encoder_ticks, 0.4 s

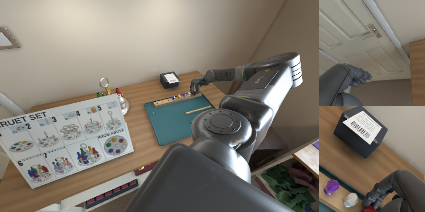R joints 73 106 -110 76 112 -18 -7, 232 -753 44, 0 0 -100, 83 -56 0, 16, tips 15 27 125, 24 55 126, 6 61 125, -10 40 66, -22 39 60. L joints 97 29 -46 78 56 -108 33, 566 210 459, 0 0 -100, -100 0 0, 96, tips 15 12 123, 21 -106 124, 4 -106 125, -13 -107 122, -28 -104 102. Torso joints 314. Base. Head -54 46. Camera 50 -68 605, 39 -56 -73, -81 -59 2
2873,3254,795,2914,3317,1845,1973,16,15,27,125,24,55,126,6,61,125,-10,40,66,-22,39,60,3150,2380,1527,2937,2687,819,2420,96,15,12,123,21,-106,124,4,-106,125,-13,-107,122,-28,-104,102,314,0,0,2048,1433,2574

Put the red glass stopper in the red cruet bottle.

2871,3255,798,2915,3315,1844,1975,0,16,37,123,23,53,125,6,58,124,-10,40,63,-21,40,58,3150,2380,1527,2937,2687,819,2420,96,15,12,123,21,-106,124,4,-106,125,-13,-107,122,-28,-104,102,314,0,0,2048,1433,2574
